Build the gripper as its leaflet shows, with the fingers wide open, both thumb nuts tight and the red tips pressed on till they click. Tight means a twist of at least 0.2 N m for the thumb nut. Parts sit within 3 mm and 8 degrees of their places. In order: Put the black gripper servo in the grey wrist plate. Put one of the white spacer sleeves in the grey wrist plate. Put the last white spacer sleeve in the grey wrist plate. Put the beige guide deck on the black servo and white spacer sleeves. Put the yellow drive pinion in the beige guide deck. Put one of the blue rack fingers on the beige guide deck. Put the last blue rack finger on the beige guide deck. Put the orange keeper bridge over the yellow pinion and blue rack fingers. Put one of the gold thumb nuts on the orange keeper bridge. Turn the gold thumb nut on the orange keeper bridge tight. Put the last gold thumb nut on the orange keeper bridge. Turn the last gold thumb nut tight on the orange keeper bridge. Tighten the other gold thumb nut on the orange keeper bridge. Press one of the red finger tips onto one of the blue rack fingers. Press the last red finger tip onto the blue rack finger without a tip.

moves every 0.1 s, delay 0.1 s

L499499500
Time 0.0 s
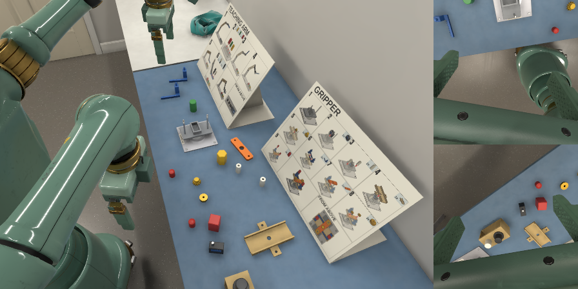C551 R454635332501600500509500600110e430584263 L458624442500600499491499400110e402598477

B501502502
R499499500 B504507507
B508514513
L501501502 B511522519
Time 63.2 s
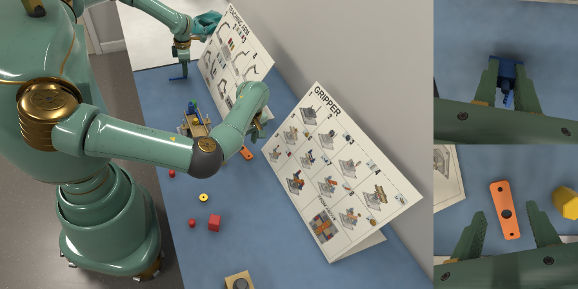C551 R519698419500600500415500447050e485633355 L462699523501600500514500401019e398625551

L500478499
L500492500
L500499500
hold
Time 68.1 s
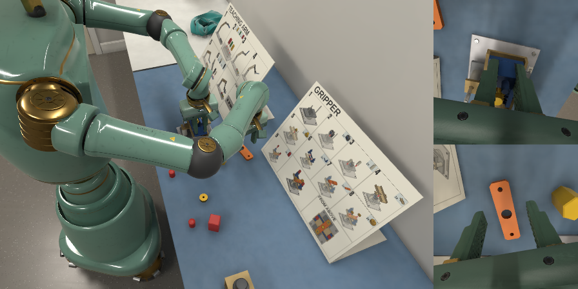C551 R519698419500600500415500447050e485633355 L480691426500600500405500470019e448633490

hold
L499499500
L500499500
hold
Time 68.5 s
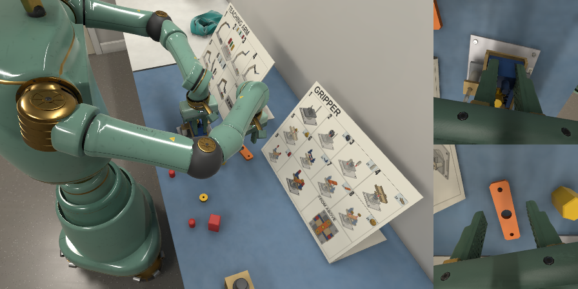C551 R519699419500600500415500447050e485633355 L480691426500600500405500470019e448633490

hold
hold
hold
L499500500500500500514
hold
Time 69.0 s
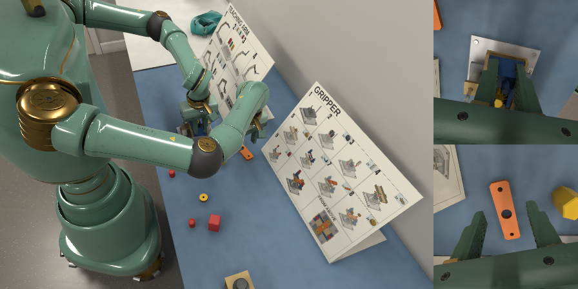C551 R519698419500600500415500447050e485633355 L480691426500600500405500470033e448633490

L499498500
L500484500
R499500501 L500468500
R496505507 L496453498
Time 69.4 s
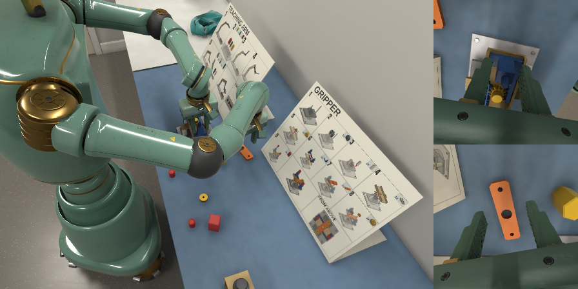C551 R519699419500600500415500447050e485633355 L480684426500600500405500470033e449629491

R493511514 L489446497
R492516515 L474458504
R494519512 L459478514
R496519508 L458493533e488493543
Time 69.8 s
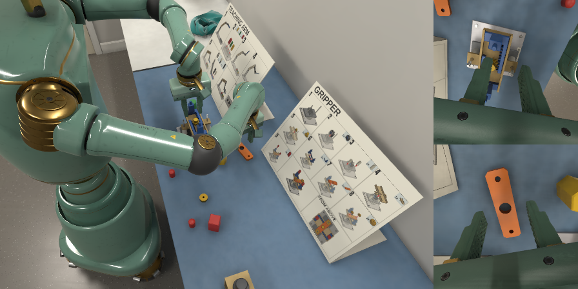C551 R516706424500600500415499447050e484637360 L468668429501600500405501470033e449616497

R498515504 L467499551e481500553
R499510501 L475500562e473502559
R500506500500500500468 L478501564e466502559
L478502564e460504557
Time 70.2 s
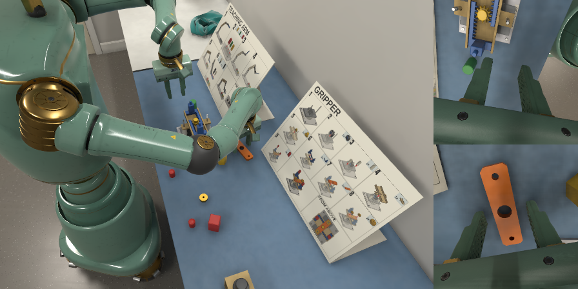C551 R516710425500600500415499447029e483639362 L458668455501600499405501470033e438616521

L478505562e455507553
L480510558
R499498499 L482514551
R499489499 L485515541
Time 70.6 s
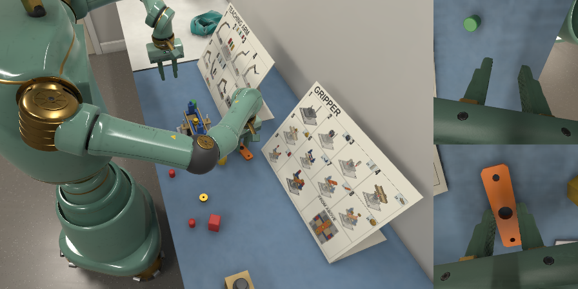C551 R516710425500600500415499447027e483639362 L450672477501600499405500470033e419620540

R500478500 L489514530
R501469500 L493510518
R500466500
R499476500
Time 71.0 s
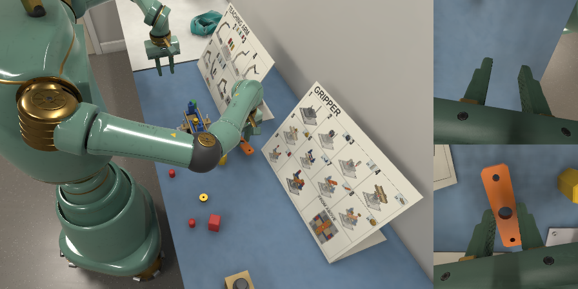C551 R516699425500600500415500447027e485633360 L448675483500600500405500470033e411622545

hold
R500499499
hold
hold
hold
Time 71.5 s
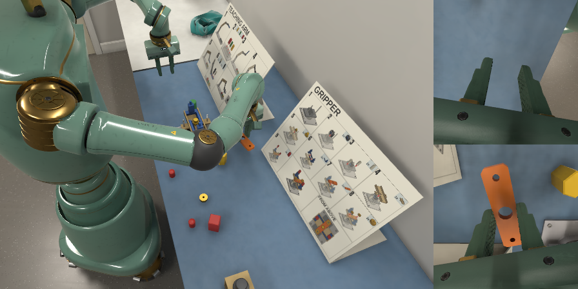C551 R516696425500600500415499447027e486632360 L448675483500600500405500470033e411622545

R496485499500494500500
R491469499500487500500
R484456498501478500500
R477452497500470500500
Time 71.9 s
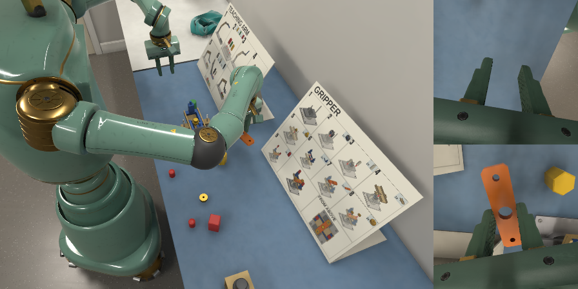C551 R512683424501600501430501429027e487626356 L448675483500600500405500470033e411622545

R468457495500465501500
R460467495500462501500
R454482501500461501500
R450494510499461501500
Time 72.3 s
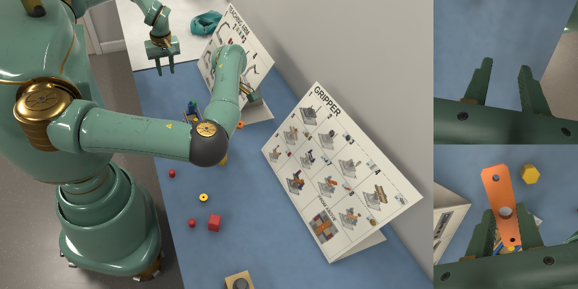C551 R498672423501600501470501405027e488616351 L448675483500600500405500470033e411622545

R452499524499462501500
R457501536500463501500
R465507537500470501500
R473515531501478500500
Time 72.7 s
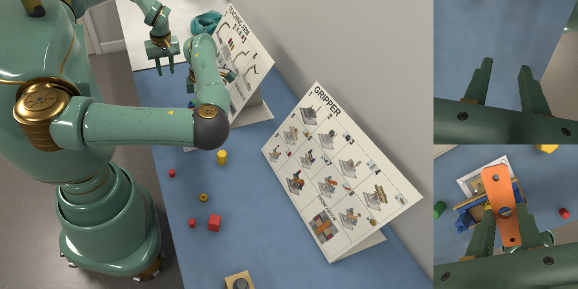C551 R480673436500600499521499402027e489615364 L448675483500600500405500470033e411622545

R485522517501489500500
R494523506
R499516500
R500506500
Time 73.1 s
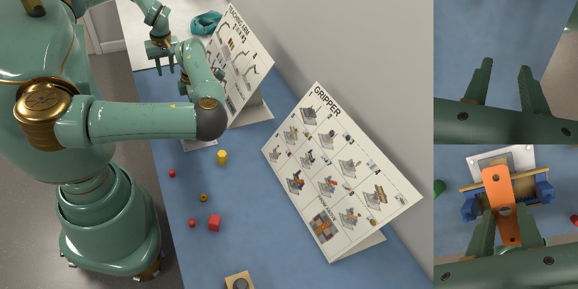C551 R476682441500600500530500405027e488620369 L448675483500600500405500470033e411622545

hold
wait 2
R499501499
R499503499
R500505498
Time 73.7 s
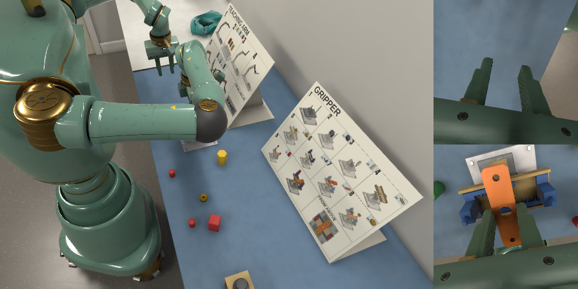C551 R476682441500600500530500405027e488620369 L448675483500600500405500470033e411622545

R500505498
R499505499
R499505499
R500505500
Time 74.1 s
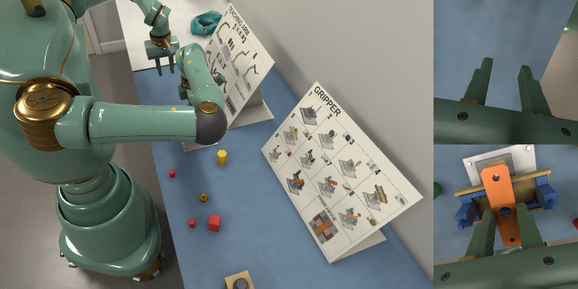C551 R476685440500600500530500405027e488622369 L448675483500600500405500470033e411622545

R500505500
R499505500
R499505500
R500505500
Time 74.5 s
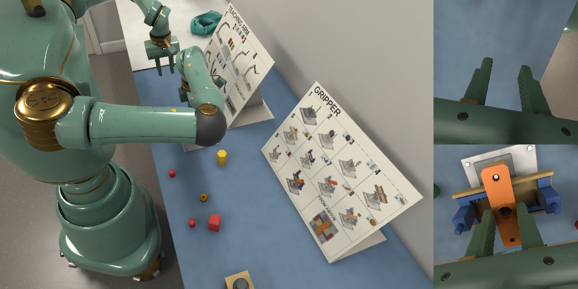C551 R476687440500600500530500405027e487623369 L448675483500600500405500470033e411622545

R500505500
R500505499
R499505499
R499505500
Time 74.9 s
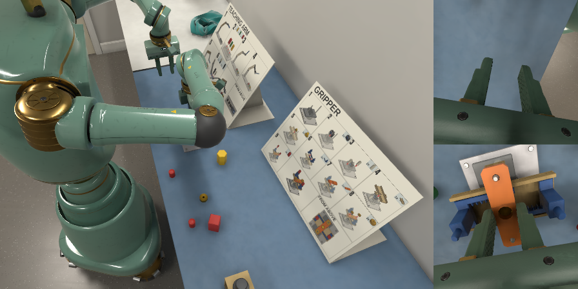C551 R476690440500600500530500405027e487624369 L448675483500600500405500470033e411622545

R499506500
R500505500
R500499500
hold
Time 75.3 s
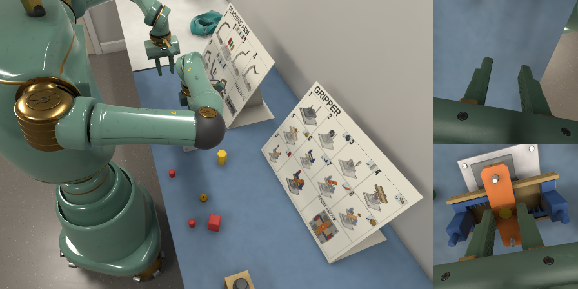C551 R476691440500600500530500405027e487625369 L448675483500600500405500470033e411622545

hold
hold
hold
hold
R500500500500500500514
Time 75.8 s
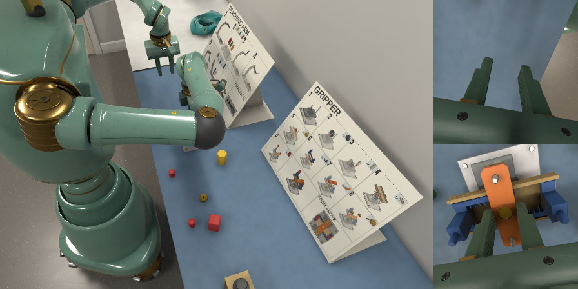C551 R476691440500600500530500405027e487625369 L448675483500600500405500470033e411622545

hold
R499499499
R499489499
R500474500
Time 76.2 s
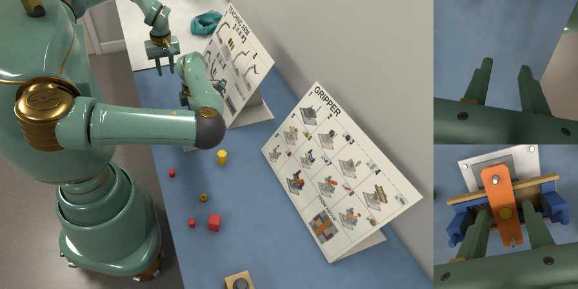C551 R476690440500600500530500405041e487624369 L448675483500600500405500470033e411622545

R500459498500499500500
R501449494500498500500
R505453478500497500500
R508466458500496500507
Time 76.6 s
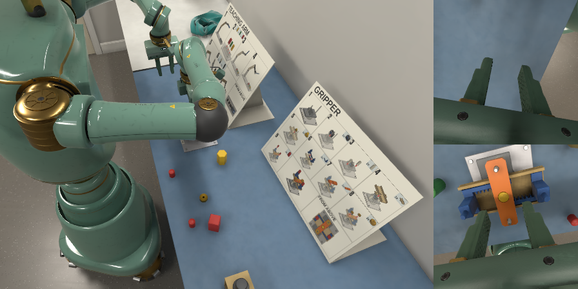C551 R477671436500600500533500405041e489613364 L448675484500600500405500470033e411622545

R511482444500495501500
R512493439499494501500
R512499438499494500500
R512502438499494500500
